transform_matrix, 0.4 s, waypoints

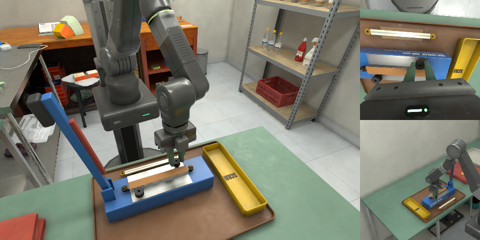R 526 45 95, 0 0 -100, -7 100 0, 23. Base. Camera 928 -134 573, -73 35 -59, 44 90 -1
matrix: -0.997 -0.071 0.003 0.526 -0.071 0.997 0.002 0.045 -0.003 0.001 -1.000 0.095; gripper: 0.023
base: 0.000 0.000 0.000

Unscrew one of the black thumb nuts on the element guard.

matrix: -0.613 -0.790 -0.001 0.525 -0.790 0.613 -0.001 0.045 0.001 0.000 -1.000 0.096; gripper: 0.019
